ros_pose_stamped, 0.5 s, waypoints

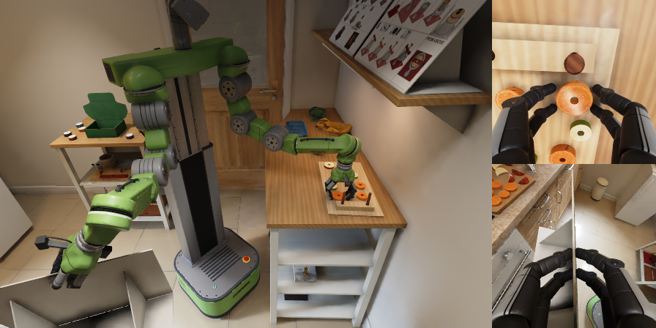R 362 -624 1123, -44 -53 -72, -87 45 20, 0, tips 18 -6 145, 18 7 145, -18 8 146, -18 -5 146. L 563 337 886, 0 0 -100, -76 -64 0, 54, tips 18 35 147, 18 -35 147, -18 -35 147, -18 35 147. Base. Camera 947 -553 1662, -62 56 -55, 70 72 -5
right_pose: {position: {x: 0.3624, y: -0.6245, z: 1.1233}, orientation: {x: 0.512, y: -0.775, z: 0.106, w: 0.355}}
right_gripper: {position: 0.0000}
right_thumb: {thumb_x: 0.0183, thumb_y: -0.0058, thumb_z: 0.1452}
right_index: {index_x: 0.0184, index_y: 0.0074, index_z: 0.1454}
right_middle: {middle_x: -0.0184, middle_y: 0.0081, middle_z: 0.1458}
right_ring: {ring_x: -0.0184, ring_y: -0.0052, ring_z: 0.1456}
left_pose: {position: {x: 0.5631, y: 0.3370, z: 0.8863}, orientation: {x: 0.907, y: -0.422, z: 0.000, w: 0.000}}
left_gripper: {position: 0.0543}
left_thumb: {thumb_x: 0.0184, thumb_y: 0.0351, thumb_z: 0.1468}
left_index: {index_x: 0.0184, index_y: -0.0352, index_z: 0.1467}
left_middle: {middle_x: -0.0184, middle_y: -0.0352, middle_z: 0.1467}
left_ring: {ring_x: -0.0184, ring_y: 0.0352, ring_z: 0.1467}
base: {forward: 0.0000, left: 0.0000, turn_left: 0.000}

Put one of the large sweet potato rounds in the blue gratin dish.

right_pose: {position: {x: 0.3626, y: -0.6250, z: 1.1236}, orientation: {x: 0.512, y: -0.775, z: 0.106, w: 0.356}}
right_thumb: {thumb_x: 0.0184, thumb_y: 0.0065, thumb_z: 0.1392}
right_index: {index_x: 0.0184, index_y: -0.0169, index_z: 0.1308}
right_middle: {middle_x: -0.0184, middle_y: -0.0157, middle_z: 0.1318}
right_ring: {ring_x: -0.0184, ring_y: 0.0121, ring_z: 0.1374}
left_pose: {position: {x: 0.5631, y: 0.3366, z: 0.8869}, orientation: {x: 0.904, y: -0.428, z: 0.000, w: -0.001}}
left_gripper: {position: 0.0397}
left_thumb: {thumb_x: 0.0184, thumb_y: 0.0270, thumb_z: 0.1453}
left_index: {index_x: 0.0184, index_y: -0.0253, index_z: 0.1453}
left_middle: {middle_x: -0.0184, middle_y: -0.0254, middle_z: 0.1453}
left_ring: {ring_x: -0.0184, ring_y: 0.0254, ring_z: 0.1453}
base: {forward: -0.0003, left: 0.0002, turn_left: 0.000}
